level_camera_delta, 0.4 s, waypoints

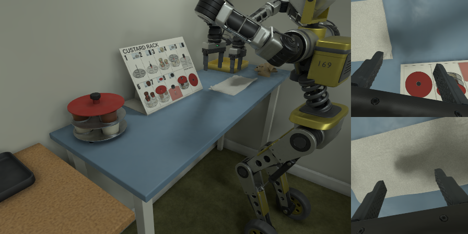R 338 373 1295, 1 100 0, 64 0 77, 77. L 185 317 1143, 0 100 0, -85 0 -53, 80. Base. Camera 463, 0 46 89, 100 0 0

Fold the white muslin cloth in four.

R500534498500499500499 B500500500
